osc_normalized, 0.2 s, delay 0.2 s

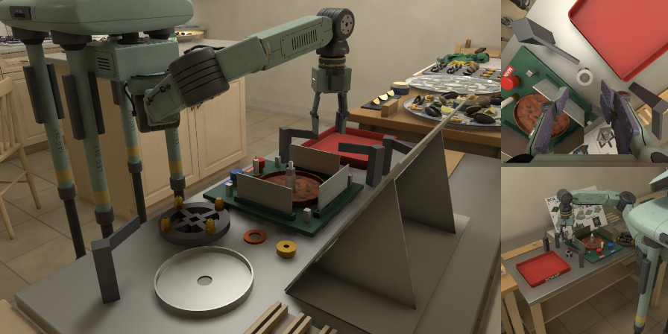R 633 223 130, 0 0 -100, 66 75 0, 52. Base. Camera 1114 -643 445, -60 70 -40, 76 64 -2

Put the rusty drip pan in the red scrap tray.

[0.124, -0.229, 0.024, 0.002, -0.002, -0.006, 0.69, 0.000, 0.000, 0.000]
